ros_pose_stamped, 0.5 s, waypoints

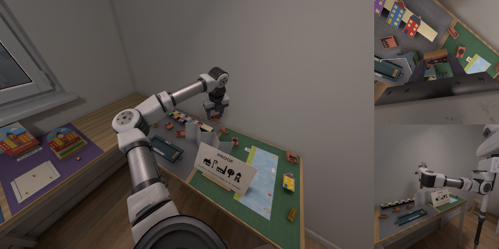R 765 -214 192, 17 -14 -98, 7 -99 15, 55. Base. Camera 254 -10 588, 75 -9 -65, -11 -99 0
pose: {position: {x: 0.7651, y: -0.2144, z: 0.1917}, orientation: {x: 0.993, y: 0.039, z: 0.084, w: 0.073}}
gripper: {position: 0.0548}
base: {forward: 0.0000, left: 0.0000, turn_left: 0.000}

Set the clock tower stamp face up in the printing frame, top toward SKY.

pose: {position: {x: 0.7732, y: -0.1008, z: 0.2113}, orientation: {x: 0.929, y: -0.324, z: 0.178, w: -0.027}}
gripper: {position: 0.0448}
